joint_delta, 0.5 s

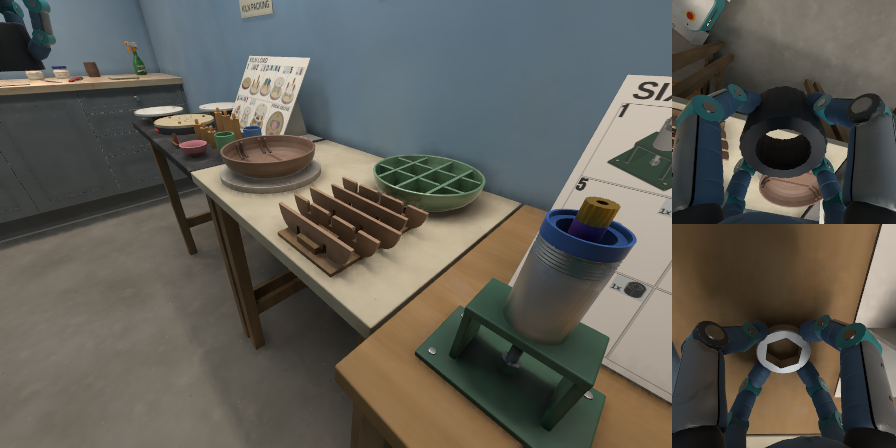R joints 66 85 -105 87 -77 47 119, 389 -554 16, 0 1 -100, 34 94 1, 38, tips 0 -26 123, 25 0 123, 0 25 123, -26 0 122. L joints 92 39 -68 55 -88 100 123, 593 222 291, -1 0 -100, 2 100 0, 51, tips 0 32 122, 32 0 122, 0 -33 122, -32 0 122. Torso joints 475. Base. Head -16 32. Camera 163 -25 290, 81 -23 -53, -28 -96 0

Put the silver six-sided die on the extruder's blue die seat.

R578589537570503611504485t500510496i485500494m500485494r514500495 L500501500501500500500486t500466483i453499465m503547465r545499469 B500500500
